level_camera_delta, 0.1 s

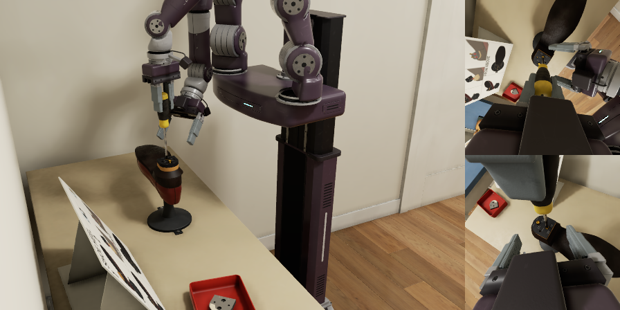R -171 520 1330, -31 72 -63, -90 0 44, 94. L -196 413 1298, 0 100 0, 69 0 72, 29. Base. Camera 795, 0 40 92, 100 1 0

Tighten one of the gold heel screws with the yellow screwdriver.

R500500500 L498502499499551501471 B500500500
